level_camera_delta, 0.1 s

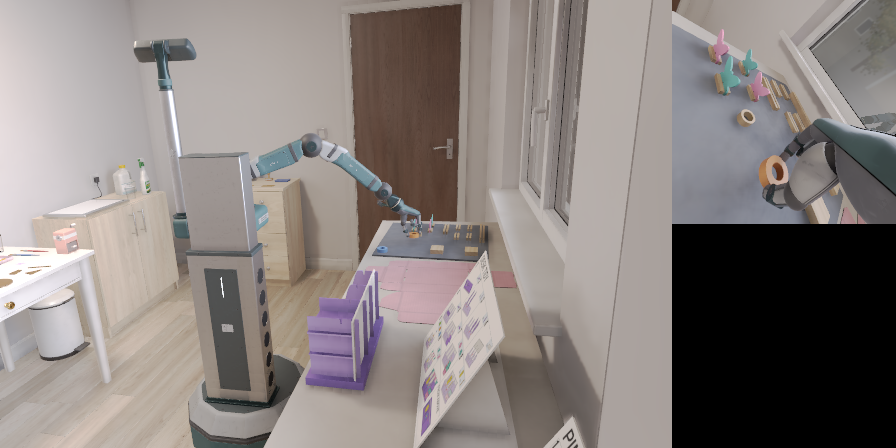R 306 612 1932, 13 99 -11, 96 -9 27, 23, tips 15 20 124, 16 73 125, 7 44 64. Base. Camera 669, -1 28 96, 100 5 0

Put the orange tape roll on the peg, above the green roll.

R473464495500500500485t501513498i501487498m500501498 B500500500
